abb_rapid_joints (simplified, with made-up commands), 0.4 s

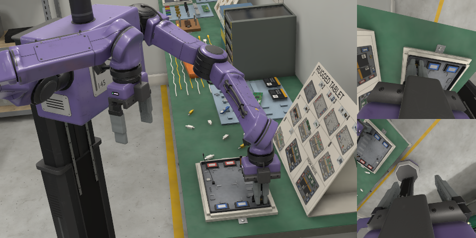R joints 153 66 48 128 -26 -110 89, 370 -249 333, 0 0 -100, 0 -100 0, 94. L joints 71 -3 93 42 -77 -95 19, 587 -18 39, -1 0 -100, -83 -55 0, 9. Torso joints 813. Base. Camera 1003 -1065 882, -47 75 -46, 87 49 -8
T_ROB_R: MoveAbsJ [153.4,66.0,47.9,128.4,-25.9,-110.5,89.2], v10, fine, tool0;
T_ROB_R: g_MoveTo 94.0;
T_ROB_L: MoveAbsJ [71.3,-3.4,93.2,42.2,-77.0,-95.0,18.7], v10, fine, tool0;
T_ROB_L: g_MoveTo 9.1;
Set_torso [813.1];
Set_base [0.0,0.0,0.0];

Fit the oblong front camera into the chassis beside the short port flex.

T_ROB_L: MoveAbsJ [70.9,-3.7,92.9,41.2,-77.4,-94.1,17.7], v10, fine, tool0;
T_ROB_L: g_MoveTo 7.1;
Set_base [0.0,0.1,0.0];
